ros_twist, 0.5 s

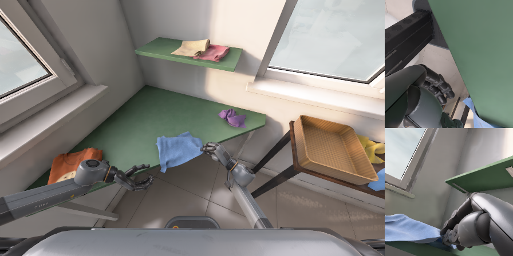R 461 -59 808, 45 76 -48, 54 20 82, 0, tips 14 45 124, 24 52 125, 6 53 126, -13 48 121. L 347 205 804, 52 -83 -18, 66 25 71, 37, tips 17 -20 124, 26 -74 125, 6 -73 125, -15 -74 121. Base. Head 0 50. Camera 127 0 1398, 64 0 -77, 0 -100 0

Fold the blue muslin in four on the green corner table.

right_twist: {linear: {x: 0.000, y: 0.000, z: 0.000}, angular: {x: 0.00, y: 0.00, z: 0.00}}
right_gripper: {position: 0.000}
right_thumb: {thumb_x: 0.000, thumb_y: 0.000, thumb_z: 0.000}
right_index: {index_x: 0.000, index_y: 0.000, index_z: 0.000}
right_middle: {middle_x: 0.000, middle_y: 0.000, middle_z: 0.000}
right_ring: {ring_x: 0.000, ring_y: 0.000, ring_z: 0.000}
left_twist: {linear: {x: -0.041, y: -0.017, z: 0.028}, angular: {x: -0.13, y: 0.08, z: 0.09}}
left_gripper: {position: 0.057}
left_thumb: {thumb_x: 0.000, thumb_y: 0.023, thumb_z: 0.000}
left_index: {index_x: 0.001, index_y: -0.024, index_z: 0.000}
left_middle: {middle_x: 0.000, middle_y: -0.027, middle_z: 0.001}
left_ring: {ring_x: -0.001, ring_y: -0.024, ring_z: 0.000}
cmd_vel: {linear: {x: 0.000, y: 0.000}, angular: {z: 0.000}}
head: {pan: 0.00, tilt: 0.00}
